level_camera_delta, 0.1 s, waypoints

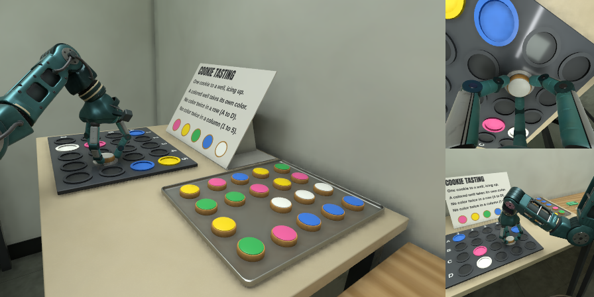R -299 264 654, -1 100 0, -85 0 -53, 40, tips 0 -29 152, 24 14 152, -24 14 152. Base. Camera 296, 2 33 94, 100 -5 0

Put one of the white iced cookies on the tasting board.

R500502500500501500485t500504499i495497498m505496498 B500500500
